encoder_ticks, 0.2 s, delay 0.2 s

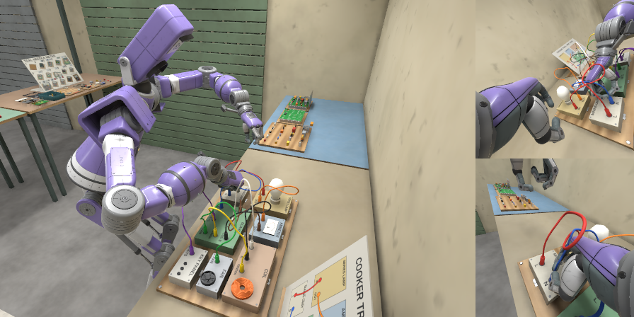R joints 55 71 -46 132 56 -47 49, 412 -152 59, -10 36 -93, 96 28 0, 0, tips 16 37 107, 20 52 109, 7 45 62, -10 43 56. L joints 121 44 -98 109 92 -28 1, 512 -13 179, 9 -31 -95, -43 85 -32, 14, tips 17 -27 106, 17 -67 107, 7 -44 74, -10 -40 66. Torso joints 404. Base. Camera 395 -999 694, 5 86 -50, 100 -5 1
2671,2853,1528,3546,2680,1513,2601,0,16,37,107,20,52,109,7,45,62,-10,43,56,3427,2549,933,3291,3095,1729,2062,14,17,-27,106,17,-67,107,7,-44,74,-10,-40,66,404,0,0,2048

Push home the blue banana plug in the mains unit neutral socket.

2671,2853,1528,3546,2680,1512,2601,10,18,28,108,18,65,108,7,44,72,-10,42,64,3427,2549,933,3291,3095,1729,2062,14,17,-26,107,17,-67,107,7,-44,74,-10,-40,66,404,0,0,2048
